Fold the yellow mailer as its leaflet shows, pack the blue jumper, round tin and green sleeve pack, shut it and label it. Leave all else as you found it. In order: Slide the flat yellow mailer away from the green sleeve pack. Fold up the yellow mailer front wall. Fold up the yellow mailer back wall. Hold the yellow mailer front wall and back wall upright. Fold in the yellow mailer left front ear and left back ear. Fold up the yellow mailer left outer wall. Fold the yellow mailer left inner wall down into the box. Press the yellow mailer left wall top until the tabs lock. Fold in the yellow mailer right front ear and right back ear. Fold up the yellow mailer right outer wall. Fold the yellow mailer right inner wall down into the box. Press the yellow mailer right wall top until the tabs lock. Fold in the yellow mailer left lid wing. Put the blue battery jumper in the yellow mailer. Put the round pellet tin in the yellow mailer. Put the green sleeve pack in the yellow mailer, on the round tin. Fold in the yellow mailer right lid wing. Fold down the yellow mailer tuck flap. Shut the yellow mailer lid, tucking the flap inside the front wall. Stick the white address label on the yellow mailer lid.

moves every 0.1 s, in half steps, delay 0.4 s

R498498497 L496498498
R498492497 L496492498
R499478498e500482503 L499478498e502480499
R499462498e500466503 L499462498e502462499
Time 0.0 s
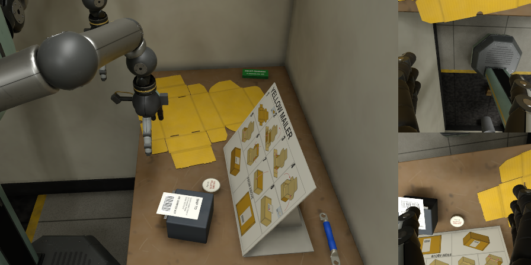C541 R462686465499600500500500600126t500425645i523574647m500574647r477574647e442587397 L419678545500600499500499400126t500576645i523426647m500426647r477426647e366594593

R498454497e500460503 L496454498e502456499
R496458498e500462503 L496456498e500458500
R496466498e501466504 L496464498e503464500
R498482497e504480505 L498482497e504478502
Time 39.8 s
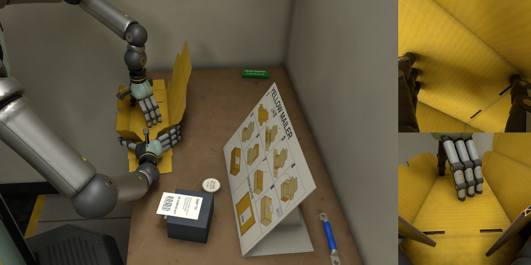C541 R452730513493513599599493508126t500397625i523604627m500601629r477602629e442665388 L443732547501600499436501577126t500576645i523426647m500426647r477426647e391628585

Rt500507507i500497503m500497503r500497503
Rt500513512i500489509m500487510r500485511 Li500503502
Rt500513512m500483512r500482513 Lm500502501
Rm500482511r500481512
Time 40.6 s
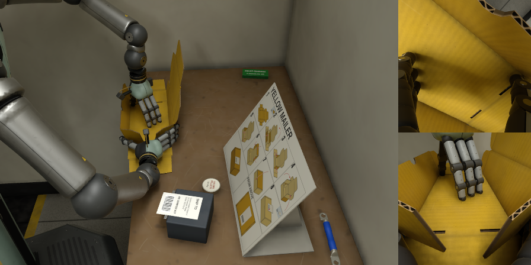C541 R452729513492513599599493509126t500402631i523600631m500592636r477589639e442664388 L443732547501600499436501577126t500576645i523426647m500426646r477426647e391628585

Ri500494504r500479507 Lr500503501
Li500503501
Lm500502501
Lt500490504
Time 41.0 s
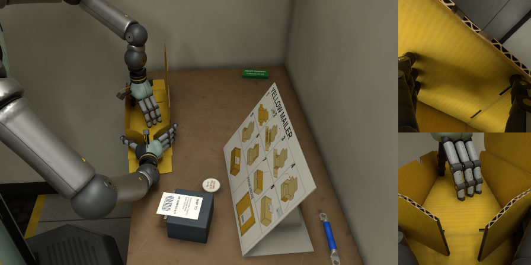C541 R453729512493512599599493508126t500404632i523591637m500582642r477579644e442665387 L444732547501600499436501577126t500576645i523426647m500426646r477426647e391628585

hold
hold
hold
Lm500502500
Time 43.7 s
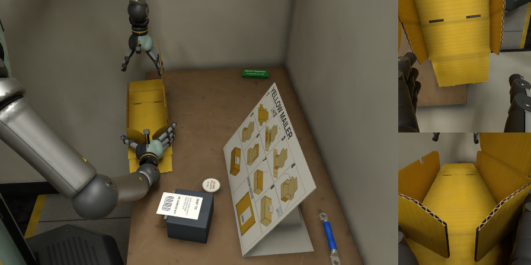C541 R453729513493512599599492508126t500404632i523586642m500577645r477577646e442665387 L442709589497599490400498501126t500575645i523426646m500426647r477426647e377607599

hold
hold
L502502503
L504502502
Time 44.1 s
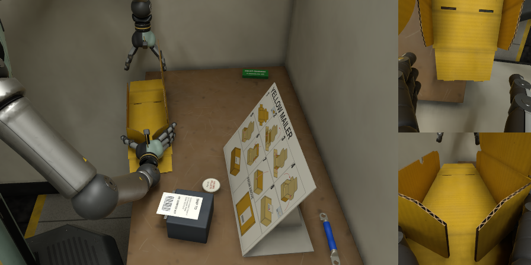C541 R453729513493512599599492508126t500403632i523586642m500576645r477577646e442665387 L443710594499599484401497489126t500575645i523426646m500426647r477426647e377609598

hold
hold
hold
Lt500503498i500497499m500497499r500497499
Lt500511494i500489495m500489495r500489495
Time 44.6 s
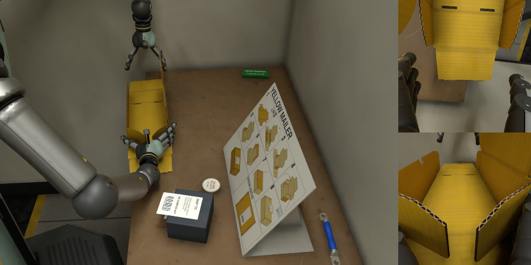C541 R453729513493512599599492508126t500403632i523586642m500576645r477577646e442665387 L444710594499599485401497489126t500575645i523426646m500426647r477426647e378609598

Lt500520486i500479488m500480488r500479488
Lt500523482i500476484m500480487r500479486
Lt500518485i500482487m500482487r500482487
hold
Lm500494495
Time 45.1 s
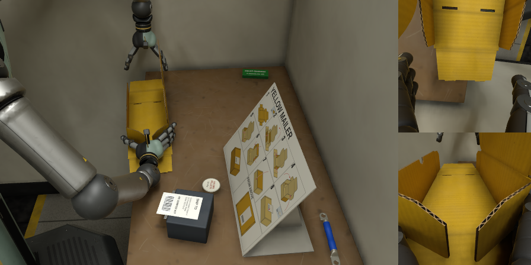C541 R453729513493512599599492508126t500403632i523586642m500576645r477577646e442665387 L444710594499599485401497489126t500581642i523420644m500419644r477420644e378609598

Lt500503497
L500502500i500499499r500499499
L497522500496498498500
L494548502492496496500
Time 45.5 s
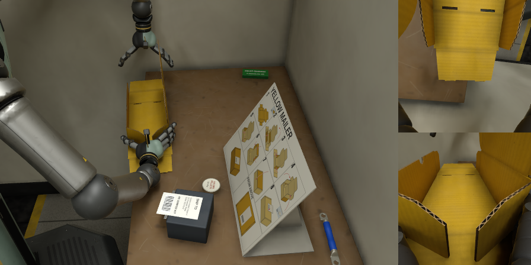C541 R453729513493512599599492508126t500403632i523586642m500576645r477577646e442665387 L444710594499599485401497489126t500600627i523399630m500399630r477399630e378609598

L493560498489496496500
L496552488489496496500
L499538473493498498500
L503524458496500498500e504512495
L506514448496500498500e506508495
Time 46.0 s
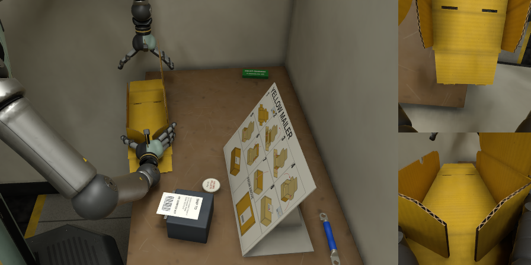C541 R453729513493512599599492508126t500403632i523586642m500576645r477577646e442665387 L443716594501598482401498488126t500602625i523398629m500398629r477398629e377612598

L506510445494500499500e505510494
L502508460
hold
hold
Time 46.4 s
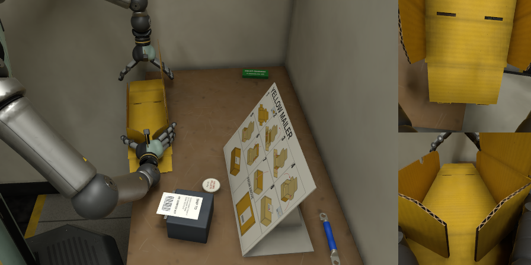C541 R453729513493512599599492508126t500403632i523586642m500576645r477577646e442665387 L443724588503597476401500487126t500602625i523398629m500398629r477398629e377617597

hold
Li500499499
Lt500498502i500503502m500503502r500503502
Lt500494505i500507504m500507504r500507504
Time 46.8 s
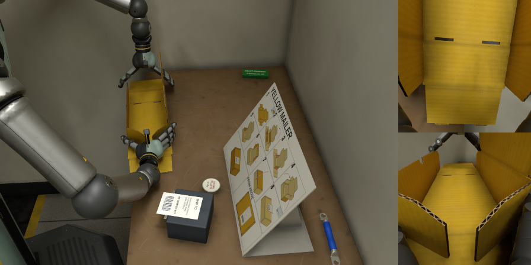C541 R453729513493512599599492508126t500403632i523586642m500576645r477577646e442665387 L444726580503597474401500486126t500602625i523398629m500398629r477398629e378619597

Lt500491508i500510506m500510506r500510506
Lt500489510i500511507m500511507r500511507
Lt500490509i500511508m500511508r500511508
Lt500489509i500511508m500511508r500511508
Lt500502498i500511507m500511507r500511507
Li500501500m500511506r500512506
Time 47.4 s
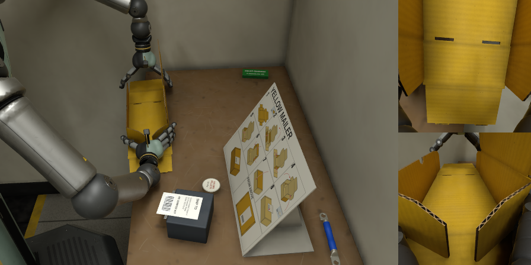C541 R453729513493512599599492508126t500403632i523586642m500576645r477577646e442665387 L444726580503596474401500487126t500597630i523407634m500406634r477406634e378619597

Lm500512505r500512505
L499502498m500512503r500511503
Lt500501499m500498499r500509501
Lr500509500
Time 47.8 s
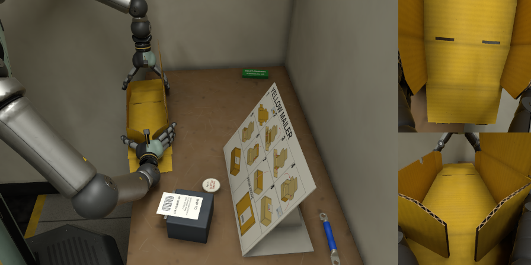C541 R453729513493512599599492508126t500403632i523586642m500576645r477577646e442665387 L444726580503597474401500487126t500590636i523418642m500419643r477419643e378619597

Lr500509500
Lt500498501m500507502r500501500
Lt500486508i500508503m500516505r500506502
Lt500473513i500515506m500523506r500514503
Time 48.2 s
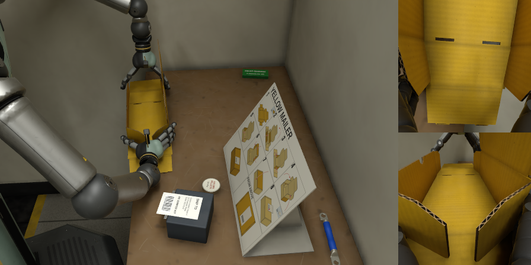C541 R453729513493512599599492508126t500403632i523586642m500576645r477577646e442665387 L444726580503597474401500487126t500594632i523416640m500426645r477433647e378619597

Lt500467513i500519507m500523505r500520503
Lt500474509m500518503
Lt500475507i500516506m500521499r500515499
Lt500471506i500521504m500526495r500519496
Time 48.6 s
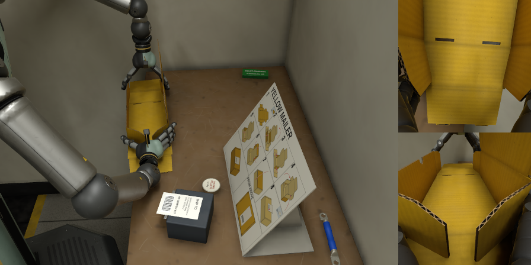C541 R453729513493512599599492508126t500403632i523586642m500576645r477577646e442665387 L444726580503597474401500487126t500588636i523420642m500433648r477438647e378619597

Lt500473505i500520502m500522495r500517496
Lt500471497i500524498m500519495r500517495
L502498486497496500500t500474492i500524496m500513496r500515496
L504496469493494498500t500477490i500522496m500511497r500514497
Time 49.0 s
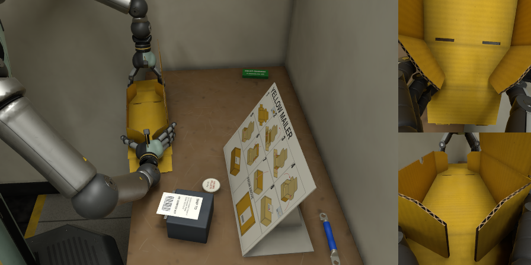C541 R453729513493512599599492508126t500403632i523586642m500576645r477577646e442665387 L444726580503597474401500487087t500559648i523439649m500455650r477459649e378619597

L506494458490492497500t500470485i500533493m500525496r500525497
L506492452490492497500t500494496i500505499m500498503r500500503
L506494448490494497500t500509501i500495500m500479504r500476504
L506496448490494497500t500523505i500485501m500471503r500468503
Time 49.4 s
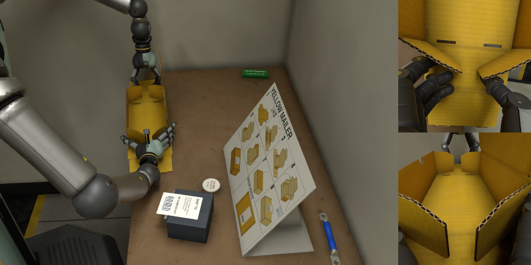C541 R453729513493512599599492508126t500403631i523586642m500576645r477577646e442665387 L444726578504596473401500484033t500529647i523461648m500478644r477480643e378619597

L506498448490494497500t500523505i500486501m500478501r500475501
L507498450492496496500t500519503i500489500m500487500r500486500
L509498453493496498500t500514501i500491500m500492500r500492500
L509500453493494498500t500509500i500493500r500495500e509504496
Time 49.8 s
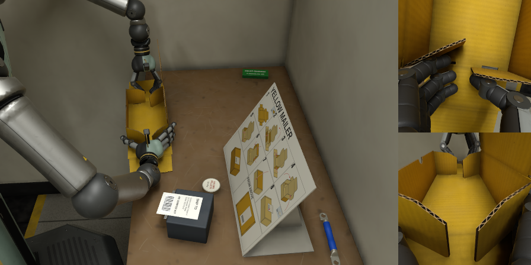C541 R453729513493512599599492508126t500403631i523586642m500576645r477577646e442664387 L446725569508594467403500478027t500519641i523470646m500475647r477477646e376621597

R493518500 L508500464494496499500t500507500i500493500m500497500e506502495
Lr500498500
Lt500504500i500493500r500498500
L505498496m500499500
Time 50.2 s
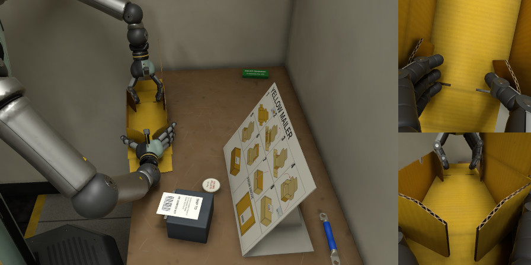C541 R453729513493512599599492508126t500403631i523586642m500576645r477577646e442665388 L447725559511592462404500473065t500540645i523462647m500457647r477458647e374624597

hold
L505498496500500500500m500499500
Lt500502500
L503486500t500480498i500512499m500517499r500518499
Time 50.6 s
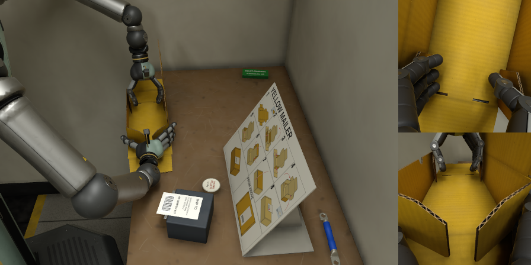C541 R453729513493512599599492508126t500403631i523586642m500576645r477577646e442665388 L447725556511591461404500472071t500544645i523461647m500456647r477455647e375624597

L499460506500496500500t500468495i500518498m500524498r500524498
L489436516500492500500t500459488i500523496m500528496r500527496
L474424525499490498500t500467486i500518495m500520495r500520495
L467430533495488496500t500509504i500496502m500497502r500497502
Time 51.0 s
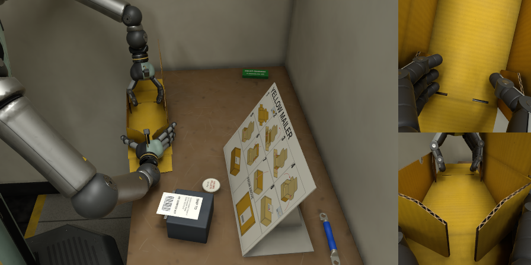C541 R453729513493512599599492508126t500403631i523586642m500576645r477577646e442665388 L447725556511591461404500472072t500545645i523461647m500455647r477455647e375624597

L460448540491480494500t500523508i500487503m500487503r500487503
L463470541491478492500t500526508i500486503m500485503r500486503
L480490523494488495500t500515503m500492501
L495500506497496500500
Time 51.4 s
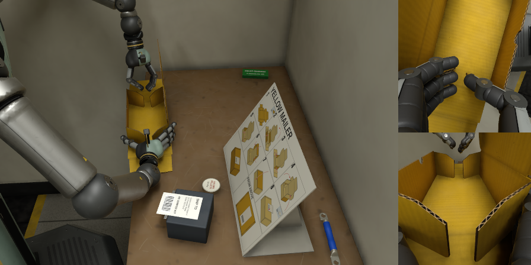C541 R453729513493512599599492508126t500403631i523586642m500576645r477577646e442665388 L444711560515591461406501466004t500506635i523484643m500485643r477484643e368619601

hold
hold
hold
L480510520494484492500
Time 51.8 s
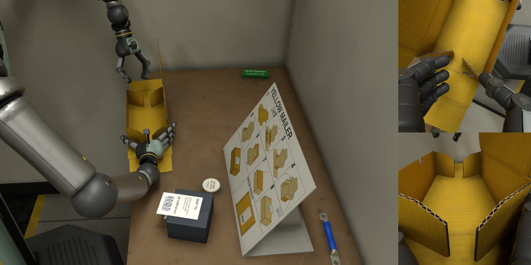C541 R453729513493512599599492508126t500403631i523586642m500576645r477577646e442665388 L438705567524588459411503455043t500531644i523470647m500470647r477470646e352616606

L463522541488466484500
L454530552485458481500
L457532553484458479500
L462532549486458478500
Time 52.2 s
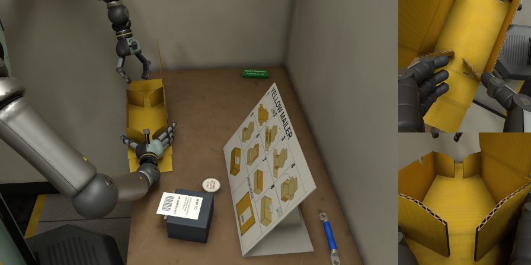C541 R453729513493512599599492508126t500403631i523586642m500576645r477577646e442665388 L438705567525588459412503453045t500532645i523470647m500469647r477470646e352617606

L462532549486456478500
L459532549484456479500
L459532552484456479500
L462532552486456478500
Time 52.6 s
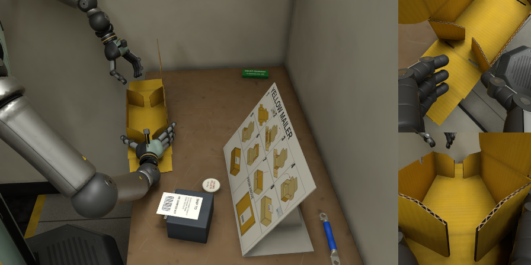C541 R453729513493512599599492508126t500403631i523586642m500576645r477577646e442665388 L429712579549578462431508428045t500532645i523470647m500469647r477470646e330618607

L462532549487456480500
L464534548487456480500
L465536547487458480500
L473540541487464480500
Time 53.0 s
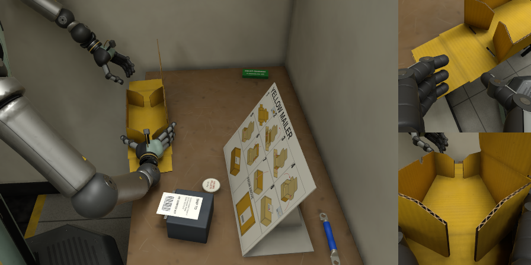C541 R453729513493512599599492508126t500403631i523586642m500576645r477577646e442665388 L420718591571565475460509409045t500532645i523470647m500469647r477469646e315617605

L483548531490472480500e526560491
L499556516494482479500
L513560507497490480500
L521554501501496484500
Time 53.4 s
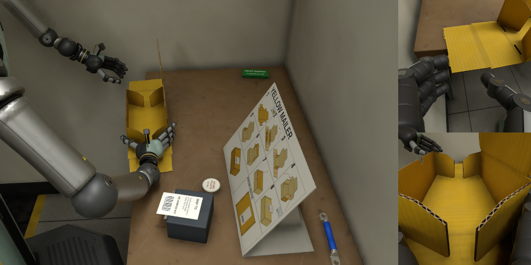C541 R453729513493512599599492508126t500403631i523586642m500576645r477577646e442665388 L411726602585552494491503400045t500532645i523470647m500469647r477469646e312622603

L533538500502498489500
L543520500
L548506504500500497500
L552498506
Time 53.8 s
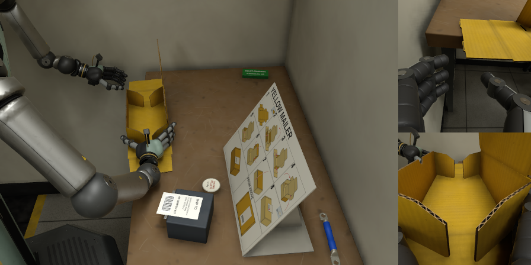C541 R453729513493512599599492508126t500403631i523586642m500576645r477577646e442665388 L411738605592538501501499400045t500532645i523470647m500469647r477469646e319638599

L550498502
L531496501
L510498500
hold
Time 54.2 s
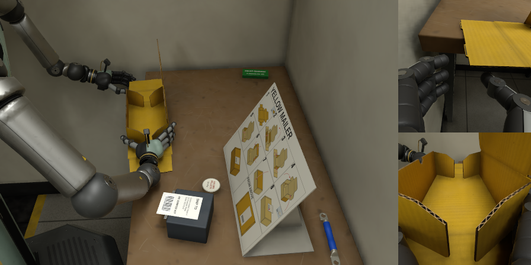C541 R453729513493512599599492508126t500403631i523586642m500576645r477577646e442665388 L421742606594534501501500400045t500532645i523470647m500469647r477469646e325648595

hold
L469500499500500503500t500502500i500498500m500498500r500498500
L442498497501500504500t500505500i500494500m500495500r500494500
L435490494500500507500t500509500i500491500m500491500r500491500
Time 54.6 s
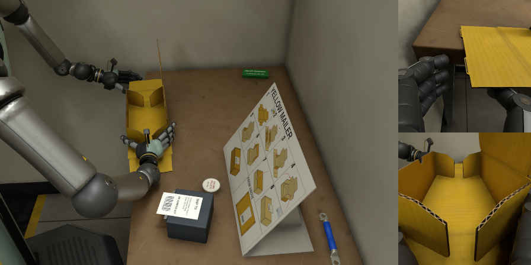C541 R453729513493512599599492508126t500403631i523586642m500576645r477577646e442665388 L426741606594534501502500400045t500532645i523470647m500469647r477469646e328649595

L442476494500500510500t500509500i500491500m500491500r500491500
L457448490501504517500
L475424481500506523500i500497500
L499416468501510527500
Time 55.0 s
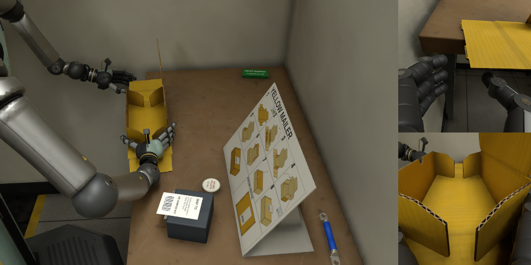C541 R453729513493512599599492508126t500403631i523586642m500576645r477577646e442665388 L418741606593536502502500400051t500535645i523466647m500466647r477466646e324646596

L519422455499512528500
L542432446499514528500
L555440438499516528500
L560446434497516530500
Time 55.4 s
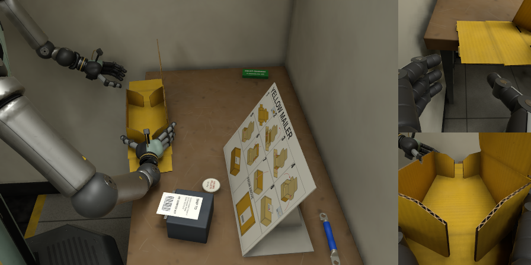C541 R453729513493512599599492508126t500403631i523586642m500576645r477577646e442665388 L410729603587550500500500400065t500542645i523459647m500459647r477459646e314629602

L560450434499514528500
L557462436501512527500
L551476441501510527500e574520511
L539490452500506520500e565524506
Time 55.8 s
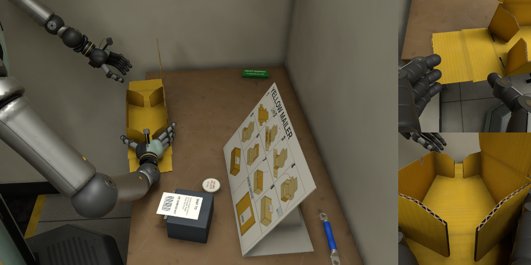C541 R453729513493512599599492508126t500403631i523586642m500576645r477577646e442665388 L420715590574567491491497400066t500542645i523459647m500459647r477459646e311616604

L529502463503504513500e544548494
L521510469501502512500e528572484
L521512471501502512500e529582478
L524522469503500513500e541586471
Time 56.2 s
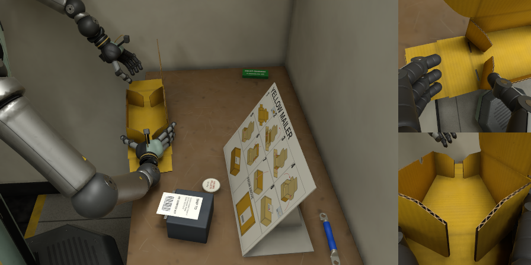C541 R453729513493512599599492508126t500403631i523586642m500576645r477577646e442665388 L433708577559579485484494402066t500542645i523459647m500459647r477459646e323619606

L528534464503500513500e550586464
L522544473503502510500e544564469
L512550489503502508500
L502546506502500506500
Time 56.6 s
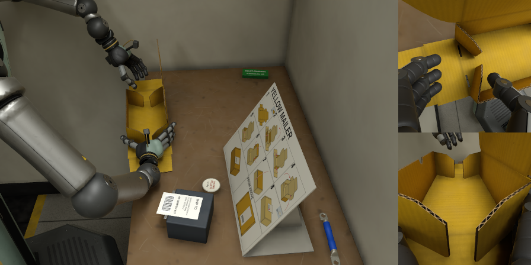C541 R453729513493512599599492508126t500403631i523586642m500576645r477577646e442665388 L438711570551585485483493402066t500542645i523459647m500459647r477459646e331632603

L499534518
L497518530
L494506538
L494500542
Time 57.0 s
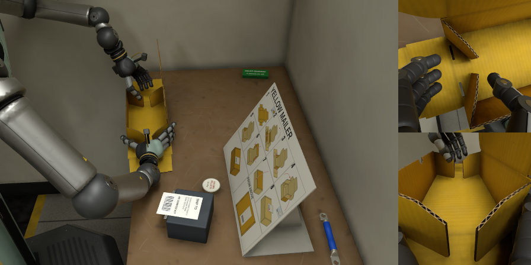C541 R453729513493512599599492508126t500403631i523586642m500576645r477577646e442665388 L441721565544589486482493402066t500542645i523459647m500459647r477459646e339646597

L498500537
L510500503499500496500t500499500
L520500467497498490500
L528500451497498487500
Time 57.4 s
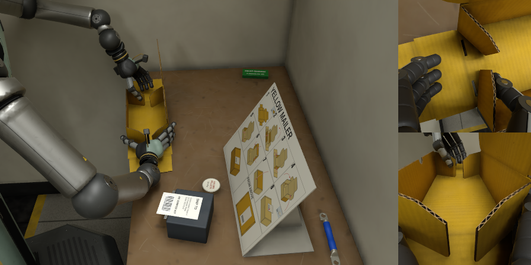C541 R453729513493512599599492508126t500403631i523586642m500576645r477577646e442665388 L440725572544589486483493402067t500543645i523459647m500459647r477459646e338647597

L534498456497500487500
L542500473497500482500
L547502492495498481500
L537502512496498485500e504506495
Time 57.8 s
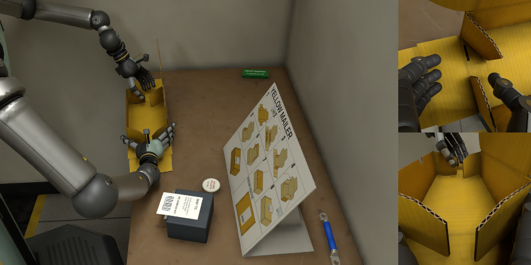C541 R453729513493512599599492508126t500403631i523586642m500576645r477577646e442665388 L443725570548586486483493402067t500543645i523459647m500459647r477459646e338647597

L519500525497500490500
L505500536
L497500542
L494500545
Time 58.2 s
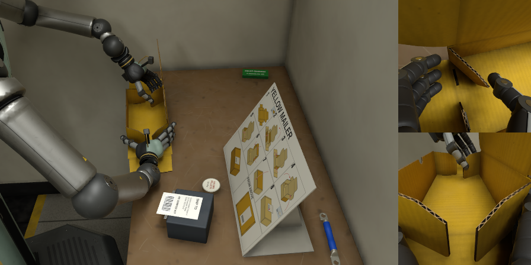C541 R453729513493512599599492508126t500403631i523586642m500576645r477577646e442665388 L453725566558580484483493402066t500543645i523459647m500459647r477459646e339652594

L492496542
L491474522t500498500
L488450501502498499500t500497500
L479444496
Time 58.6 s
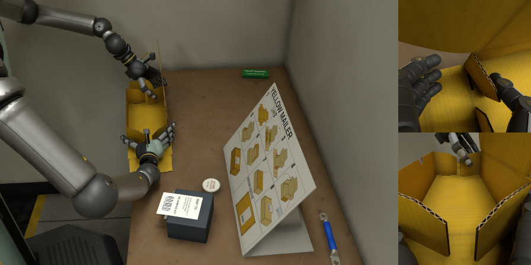C541 R453729513493512599599492508126t500403631i523586642m500576645r477577646e442665388 L454725574561578483482493402068t500544645i523459647m500459647r477459646e338651594

L464454502502498496500
L450470520502494489500t500500501
L435484537501490484500t500501500e417444516
L425492547501488482500
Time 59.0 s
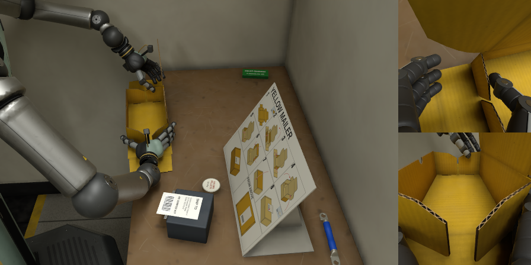C541 R453729513493512599599492508126t500403631i523586642m500576645r477576646e442664388 L452718577562577485483494402066t500543645i523459647m500459647r477459646e336647597

L420496551501488482500
L419496552503488480500
L425496547504488482500
L455498530502492489500
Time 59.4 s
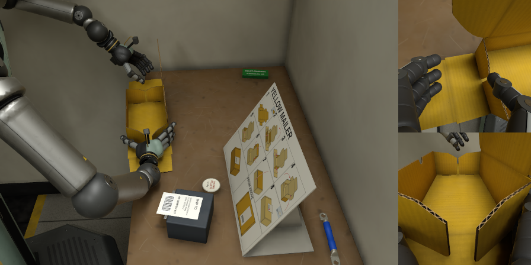C541 R453729513493512599599492508126t500403631i523586642m500576645r477576646e442665388 L440712583569572489488497401066t500543645i523459647m500459647r477459646e322638600

hold
hold
hold
L499500498
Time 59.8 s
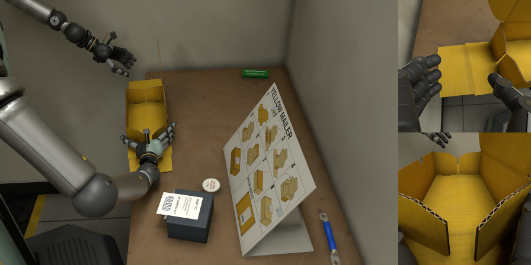C541 R453729513492512599599492508126t500403631i523586642m500576645r477576646e442665388 L423710594578563497496500400066t500543645i523459647m500459647r477459646e307621602

hold
L486516511499498496500t500496500i500503500m500503500r500504500
L460546530499496486500t500493500i500505500m500505500r500505500
L443566544500494480500t500495500i500505500r500505500
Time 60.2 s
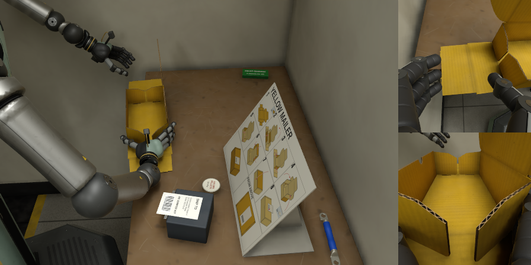C541 R453729513492512599599492508126t500403631i523586642m500576645r477576646e442665388 L423710594579562497497500400066t500543645i523459647m500459647r477459646e306620602

L441570548499492478500t500495500i500505500m500505500r500505500
L456570538499494478500t500495500i500505500m500505500r500505500
L475572524500496480500t500495500i500505500m500505500r500505500
L497566512501496482500t500491499i500505499m500504499r500504500
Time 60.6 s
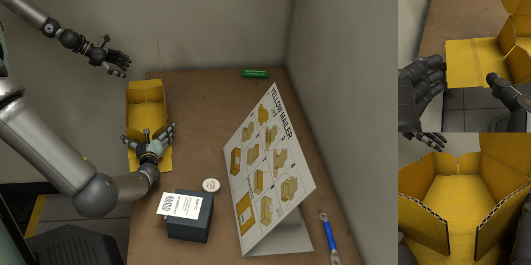C541 R453729513492512599599492508126t500403631i523586642m500576645r477576646e442665388 L417717599583556499498500400060t500539645i523462647m500462647r477462646e305621601

L512562503499498483500t500499500i500501500m500501500r500501500e519590463
L527548499501498484500t500495499i500503500m500503500r500503500e527576467
L538532501500498490500t500501500i500500501m500501500r500501500
L545514503
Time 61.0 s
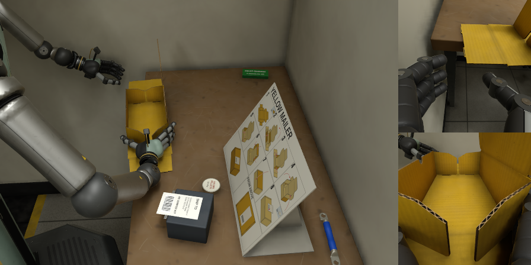C541 R453729513492512599599492509126t500403631i523586642m500576645r477576646e442665388 L408732606590543501501500400049t500534645i523468647m500467647r477468646e303635596

L551502504500500500500i500499500r500499500
L548490504m500499500
L537478502498500501500
L522462499495500504500
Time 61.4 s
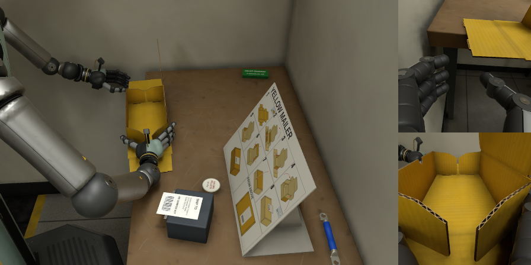C541 R453729513492512599599492509126t500403631i523586642m500576645r477576646e442665388 L414741607594534502502500400044t500531644i523470647m500470646r477470646e308651588

L508446494492502506500
L502438489486502508500
L502440483479502509500t500501501
L505442476476506511500
